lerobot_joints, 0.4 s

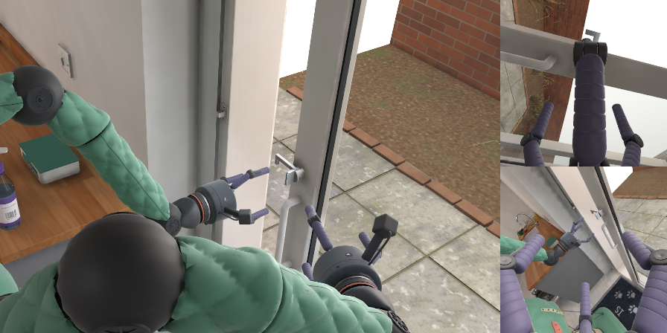R joints 28 -4 20 109 68 67 48, 491 -209 1416, 50 84 -24, 86 -50 3, 102. L joints -3 -2 84 73 5 -63 109, 637 122 1227, 100 1 -7, 4 66 75, 102. Torso joints 446. Camera -34 -643 2041, 51 61 -60, 80 -60 7
{"right_j1.pos": 27.6, "right_j2.pos": -4.2, "right_j3.pos": 19.9, "right_j4.pos": 109.0, "right_j5.pos": 67.6, "right_j6.pos": 67.4, "right_j7.pos": 48.4, "right_grip.pos": 100, "left_j1.pos": -2.8, "left_j2.pos": -1.8, "left_j3.pos": 84.3, "left_j4.pos": 73.3, "left_j5.pos": 4.9, "left_j6.pos": -62.7, "left_j7.pos": 108.9, "left_grip.pos": 100, "t1.pos": 446.4}

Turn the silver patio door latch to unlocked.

{"right_j1.pos": 27.7, "right_j2.pos": -4.1, "right_j3.pos": 19.9, "right_j4.pos": 109.1, "right_j5.pos": 67.5, "right_j6.pos": 67.5, "right_j7.pos": 48.3, "right_grip.pos": 100, "left_j1.pos": -2.5, "left_j2.pos": 3.7, "left_j3.pos": 83.7, "left_j4.pos": 71.1, "left_j5.pos": 2.7, "left_j6.pos": -68.5, "left_j7.pos": 110.4, "left_grip.pos": 100, "t1.pos": 447.0}
